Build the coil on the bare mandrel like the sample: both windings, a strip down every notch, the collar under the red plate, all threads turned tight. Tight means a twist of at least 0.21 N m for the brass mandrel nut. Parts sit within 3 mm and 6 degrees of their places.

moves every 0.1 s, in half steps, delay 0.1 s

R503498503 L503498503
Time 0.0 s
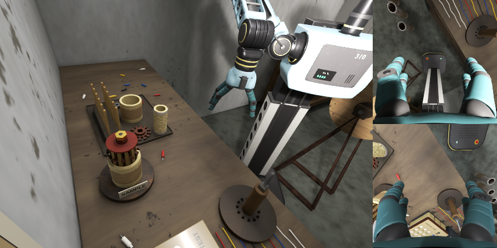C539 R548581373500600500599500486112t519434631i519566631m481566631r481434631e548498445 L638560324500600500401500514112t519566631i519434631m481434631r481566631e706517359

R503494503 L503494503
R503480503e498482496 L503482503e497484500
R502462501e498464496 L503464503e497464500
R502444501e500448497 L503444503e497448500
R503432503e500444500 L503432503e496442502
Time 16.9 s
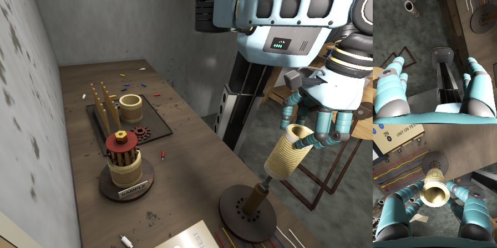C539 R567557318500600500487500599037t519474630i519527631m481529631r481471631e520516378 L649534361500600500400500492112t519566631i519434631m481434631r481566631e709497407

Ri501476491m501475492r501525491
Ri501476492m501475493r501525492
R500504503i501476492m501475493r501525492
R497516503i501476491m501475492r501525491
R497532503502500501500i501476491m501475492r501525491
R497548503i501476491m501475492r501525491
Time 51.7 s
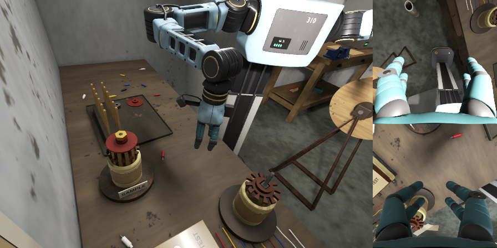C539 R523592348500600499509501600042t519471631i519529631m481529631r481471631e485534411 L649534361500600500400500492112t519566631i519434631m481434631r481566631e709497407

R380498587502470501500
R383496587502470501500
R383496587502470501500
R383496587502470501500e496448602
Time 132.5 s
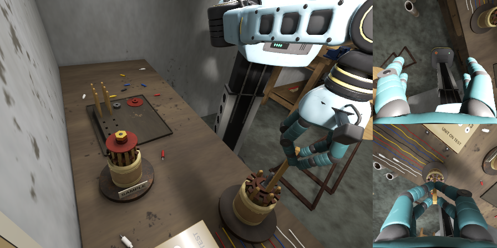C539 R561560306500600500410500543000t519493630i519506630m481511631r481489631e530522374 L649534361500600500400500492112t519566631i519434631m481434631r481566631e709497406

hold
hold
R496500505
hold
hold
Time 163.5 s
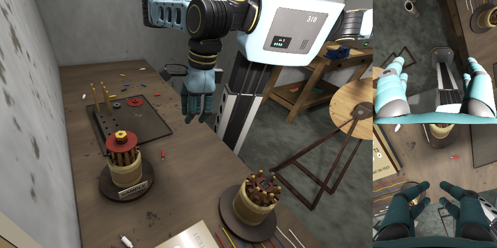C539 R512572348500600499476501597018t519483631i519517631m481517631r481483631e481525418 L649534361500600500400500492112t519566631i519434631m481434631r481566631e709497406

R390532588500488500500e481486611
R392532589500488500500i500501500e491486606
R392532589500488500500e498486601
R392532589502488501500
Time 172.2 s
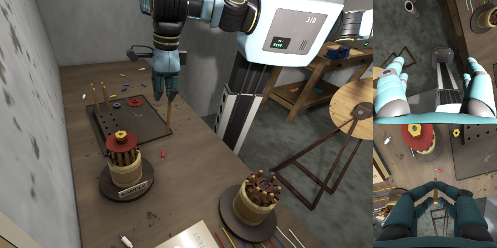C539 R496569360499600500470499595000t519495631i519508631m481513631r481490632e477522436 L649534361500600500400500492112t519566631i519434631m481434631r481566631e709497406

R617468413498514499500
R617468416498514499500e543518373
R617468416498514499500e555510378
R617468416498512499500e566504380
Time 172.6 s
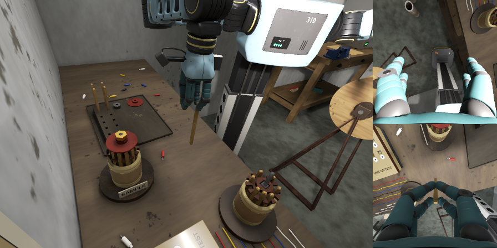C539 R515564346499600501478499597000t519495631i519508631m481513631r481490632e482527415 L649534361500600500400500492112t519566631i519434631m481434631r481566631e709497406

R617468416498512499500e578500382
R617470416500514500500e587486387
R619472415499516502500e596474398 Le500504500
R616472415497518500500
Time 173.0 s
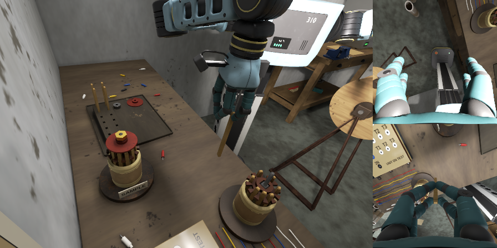C539 R534559331500600501485499599000t519495631i519508631m481513631r481490632e494526396 L649535361500600500400500492112t519566631i519434631m481434631r481566631e709497406

R606480423
R592492434
R562512456
R532526478
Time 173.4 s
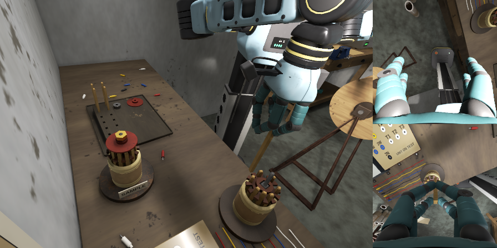C539 R551556319500600501492499600000t519495631i519508631m481513631r481490632e510522382 L649534361500600500400500492112t519566631i519434631m481434631r481566631e709497406

R508526494
hold
R497506503
R500500503500500500500
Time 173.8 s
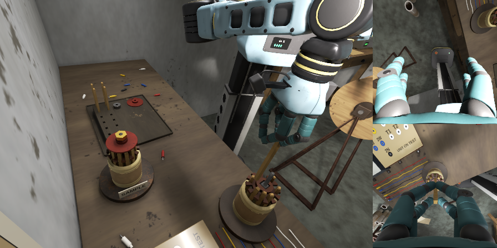C539 R553560317500600500492500600000t519495631i519508631m481513631r481490632e514523380 L649534361500600500400500492112t519566631i519434631m481434631r481566631e709497406

hold
hold
hold
hold
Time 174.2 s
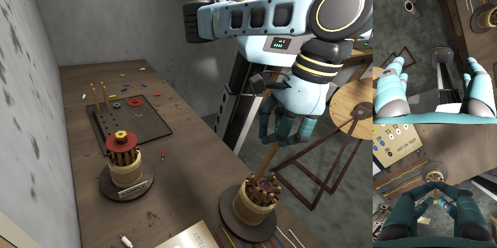C539 R553560317500600500492500600000t519495631i519508631m481513631r481490632e514523380 L649534361500600500400500492112t519566631i519434631m481434631r481566631e709497406

hold
R497500503
R497500503
hold
hold
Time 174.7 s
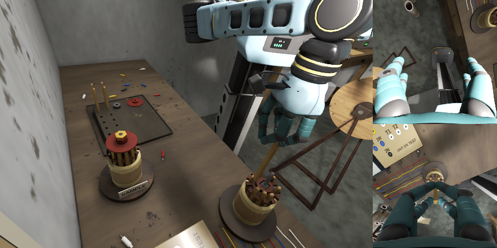C539 R553560317500600500492500600000t519495631i519508631m481513631r481490632e514523380 L649534361500600500400500492112t519566631i519434631m481434631r481566631e709497406

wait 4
R500510503
R500520500497500500500
R500534500
R499540502
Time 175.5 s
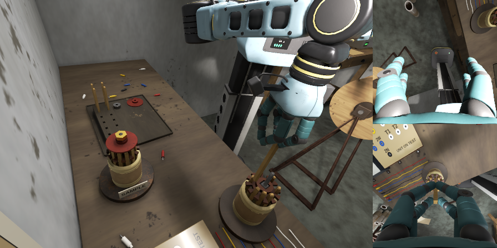C539 R553561317500600500492500600000t519495631i519508631m481513631r481490632e514524380 L649534361500600500400500492112t519566631i519434631m481434631r481566631e709497406

R500542503
R500540503
R500544503
R500552503
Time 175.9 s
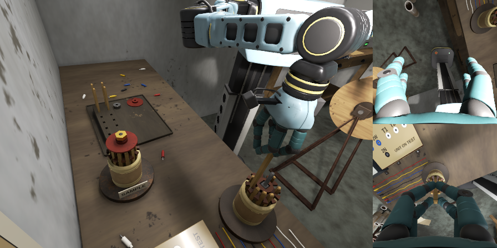C539 R553568316500600499492501600000t519495631i519508631m481513631r481490632e513527381 L649534361500600500400500492112t519566631i519434631m481434631r481566631e709497406

R500558503
R500564503
R500576503
R499586504
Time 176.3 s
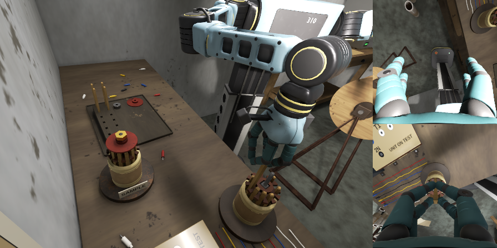C539 R553577316500600499492501600000t519495631i519508631m481513631r481490632e512530381 L649534361500600500400500492112t519566631i519434631m481434631r481566631e709497406

R500580503
R500568503
R500554503
R500542503
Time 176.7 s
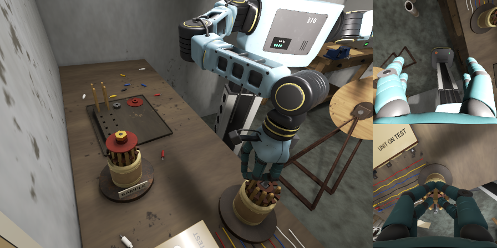C539 R553590316500600500492500600000t519495631i519508631m481513631r481490632e512536382 L649534361500600500400500492112t519566631i519434631m481434631r481566631e709497406

R500526503
hold
hold
hold
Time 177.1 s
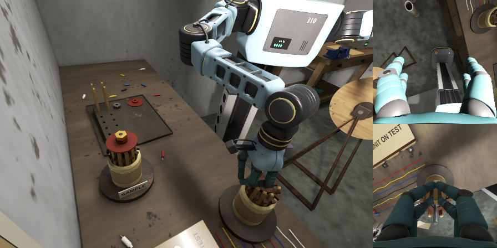C539 R553596316500600499492500600000t519495631i519508631m481513631r481490632e513538382 L649534361500600500400500492112t519566631i519434631m481434631r481566631e709497406

hold
Rt500500499i500498499m500494498r500505498
R500498503500498500500t500495500i500503500m500498499r500500499
Rt500489500i500508500m500503499r500495499
R500496503t500489501i500509501m500504500r500493500
R498480506m500505500r500494499
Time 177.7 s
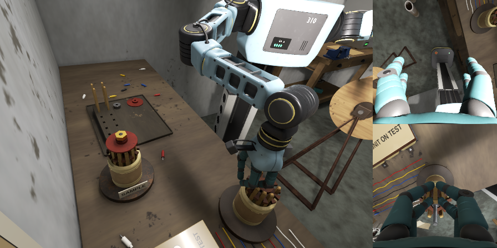C539 R553596316500600499491501600004t519490631i519511631m481513631r481488631e513538382 L649534361500600500400500492112t519566631i519434631m481434631r481566631e709497406

R490466512m500503500r500496500
R466462534i500501500
R438470560
R415480580500494500500
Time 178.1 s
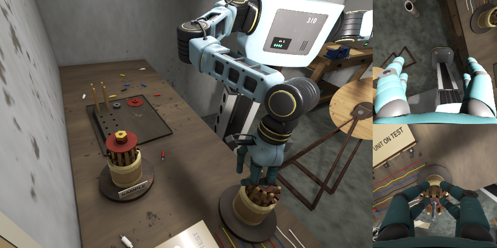C539 R551592318500600499491501600018t519483631i519517631m481517631r481483631e510536384 L650535361500600500400500492112t519566631i519434631m481434631r481566631e709497406

R402488592500488500500
R396494596503484500500
R395498597503484500500
R398500597503486500500
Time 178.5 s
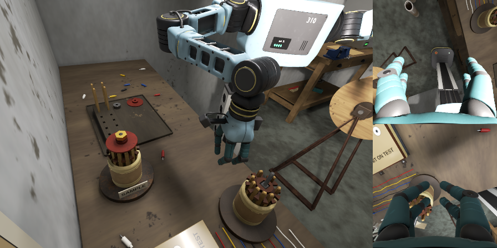C539 R536590331500600498486502599018t519483631i519517631m481517631r481483631e495535396 L649534361500600500400500492112t519566631i519434631m481434631r481566631e709498406

R397500598502486501500
R397500598502488501500
R397500598503488500500
R397500598503488500500
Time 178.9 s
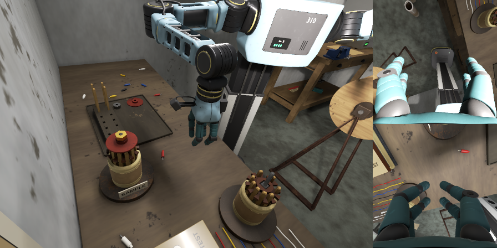C539 R519590346500600499478501598018t519483631i519517631m481517631r481483631e483531414 L649534361500600500400500492112t519566631i519434631m481434631r481566631e709498406

R397500598503488500500
R397500598502488501500
R398500597502488501500
R398500597502488501500e502464605
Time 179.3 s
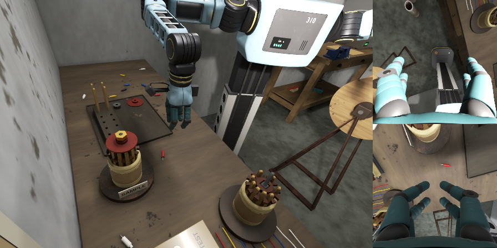C539 R502590362500600499472501596018t519483631i519517631m481517631r481483631e478524434 L649534361500600500400500492112t519566631i519434631m481434631r481566631e709498406

R398500597502488501500e509468606
R399500595500488500500
R398500597500488500500
R398500597500488500500
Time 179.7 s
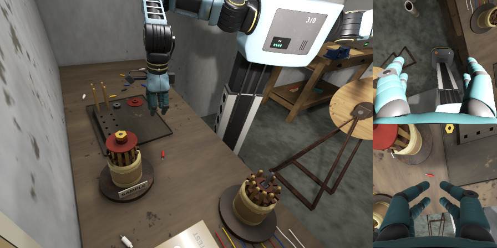C539 R485591377500600499465501594018t519483631i519517631m481517631r481483631e478518452 L649534361500600500400500492112t519566631i519434631m481434631r481566631e709498406

R398500597502488501500
R398500597502488501500e525486563
R398500597502488501500e522494554
R399500595502488501500
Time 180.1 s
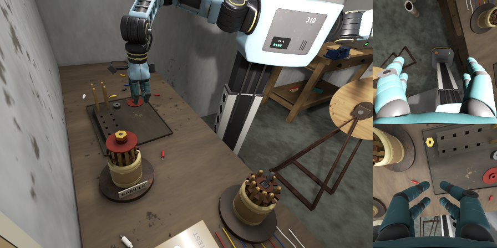C539 R468591392500600499459501591018t519483631i519517631m481517631r481483631e482513465 L649534361500600500400500492112t519566631i519434631m481434631r481566631e709498406

R399500595502488501500
R398502597502488501500
R398502597502486501500
R398504597499486502500e507510517
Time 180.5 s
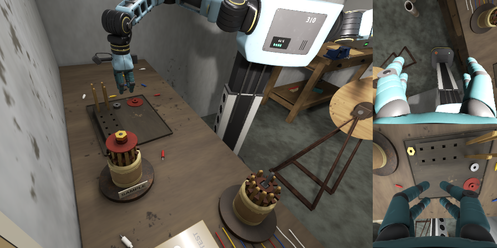C539 R451591408501600500453501588018t519483631i519517631m481517631r481483631e486513472 L649534361500600500400500492112t519566631i519434631m481434631r481566631e709498406

R401506594499486502500e502516510
R414514584e497522503
R430522569500494503500e492520493
R456532544e492522493
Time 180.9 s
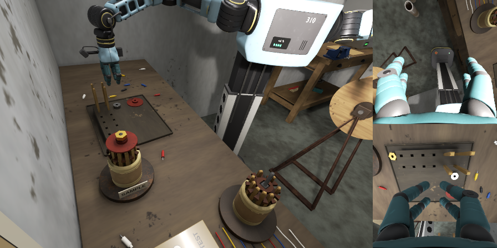C539 R434593423501600499446501584018t519483631i519517631m481517631r481483631e486515474 L649534361500600500400500492112t519566631i519434631m481434631r481566631e709498406

R479534521e492516491
R493526508
R500514503502500501500
hold
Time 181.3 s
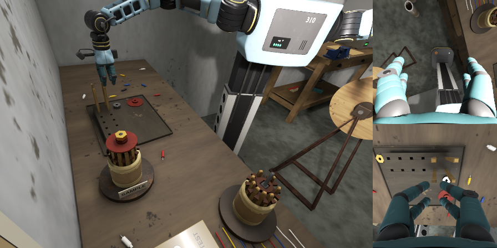C539 R428598428500600499445501584018t519483631i519517631m481517631r481483631e485518473 L649534361500600500400500492112t519566631i519434631m481434631r481566631e709498406

hold
hold
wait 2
R506498500
hold
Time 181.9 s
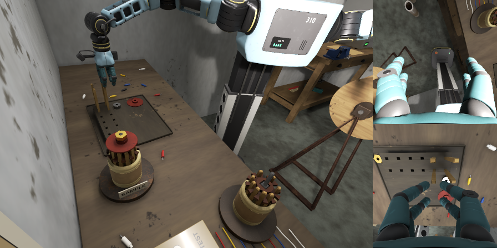C539 R428599428500600500445500584018t519483631i519517631m481517631r481483631e485518473 L649534361500600500400500492112t519566631i519434631m481434631r481566631e709498406

hold
hold
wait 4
R502508501
R502520501500502500500
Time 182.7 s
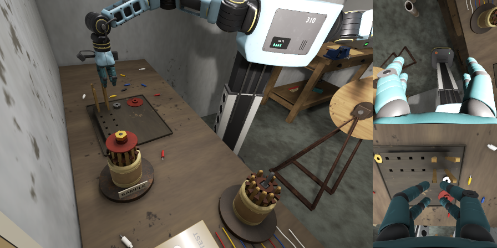C539 R429599428500600500446500584018t519483631i519517631m481517631r481483631e485518473 L649534361500600500400500492112t519566631i519434631m481434631r481566631e709498406

R502528501
R502528501
R502518501
R502510501
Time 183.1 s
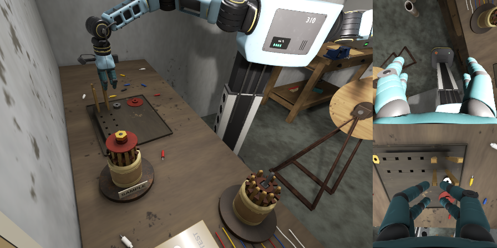C539 R429603427500600500446500584018t519483631i519517631m481517631r481483631e485519471 L649534361500600500400500492112t519566631i519434631m481434631r481566631e709498406

hold
hold
hold
Rt500506500i500494500m500496500r500505500
hold
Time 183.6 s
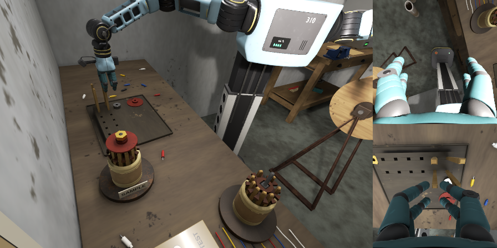C539 R429604427500600500446500584018t519483631i519517631m481517631r481483631e484519471 L649534361500600500400500492112t519566631i519434631m481434631r481566631e709498406

Rt500506500i500494500m500496500r500505500
Rt500506500i500494500m500496500r500505500
Rt500501499i500499499m500496500r500505500
Rm500496500r500505500
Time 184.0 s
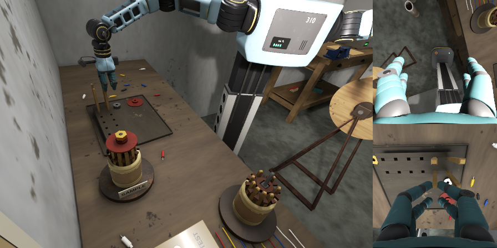C539 R429604427500600500446500584007t519489632i519512632m481513631r481488631e484519471 L649534361500600500400500492112t519566631i519434631m481434631r481566631e709498406

Rt500500499i500499499m500496500r500505500
Rm500496501r500505500
Rm500496500
Rm500499499r500501499
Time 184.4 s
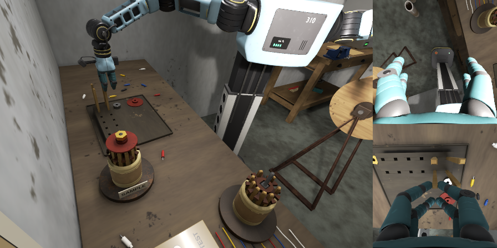C539 R429604427500600500446500584008t519488631i519513631m481509631r481494631e484519471 L649534361500600500400500492112t519566631i519434631m481434631r481566631e709498406

Rt500507497i500490496m500491495r500509495
Rt500512494i500482491m500484491r500517490
Rt500515493i500477488m500479488r500522487
Rr500521488
R503486503t500513494
R503464503
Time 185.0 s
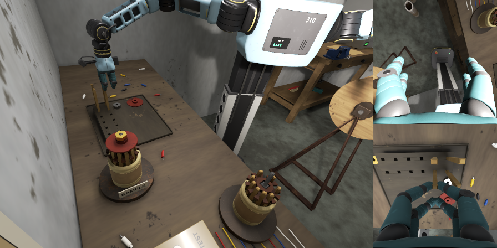C539 R429604427500600500446500584004t519490630i519511631m481507630r481496630e484519471 L649534361500600500400500492112t519566631i519434631m481434631r481566631e709498406

R503440503
R503422503e513482519
R513418485e511482515
R535428453e504478501
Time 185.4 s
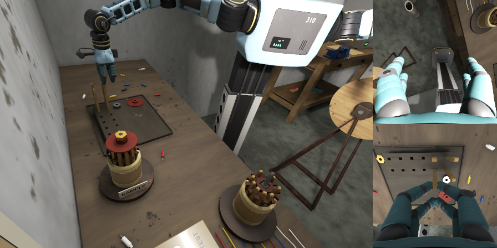C539 R429595427500600500446500584004t519490630i519511631m481507630r481496630e486516473 L649534361500600500400500492112t519566631i519434631m481434631r481566631e709498406

R554442422500508500500e498476487
R568456403500522500500e491480477
R574464392500534500500e486490470
R578470388498540499500
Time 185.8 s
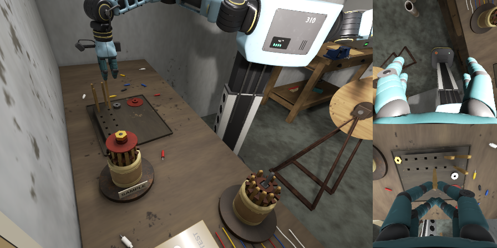C539 R437585415499600500452500588004t519490630i519511631m481507630r481496630e486513472 L649534361500600500400500492112t519566631i519434631m481434631r481566631e709498406

R581472385498540499500
R582472383498538499500
R585472383498538499500
R583472382498536499500
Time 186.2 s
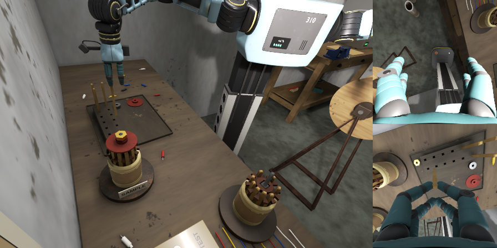C539 R450581396500600500472500596004t519490630i519511631m481507630r481496630e483512465 L649534361500600500400500492112t519566631i519434631m481434631r481566631e709498406

R584474385500534500500e476524424
R586474384500532500500
R591474388498534499500
R594474391498534499500
